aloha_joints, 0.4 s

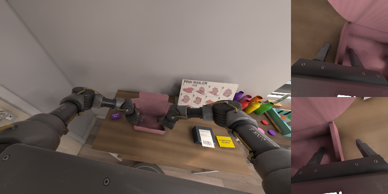R joints 65 11 -111 88 -54 -49 -19, 507 -83 25, 44 -1 -90, -2 -100 0, 99. L joints 62 23 -106 94 -48 -50 -32, 505 147 25, 42 -1 -91, -1 -100 1, 59. Torso joints 878. Base. Camera 125 13 769, 64 11 -76, 17 -99 0
[1.077, 0.407, -1.851, 1.641, -0.845, -0.869, -0.567, 0.54, 1.132, 0.192, -1.943, 1.532, -0.942, -0.847, -0.325, 0.90, 0.878, 0.000, 0.000, 0.000]

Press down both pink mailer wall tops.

[1.164, 0.404, -1.746, 1.759, -1.200, -0.727, -0.306, 0.54, 1.212, 0.204, -1.835, 1.677, -1.230, -0.723, -0.114, 0.90, 0.878, 0.000, 0.000, 0.000]
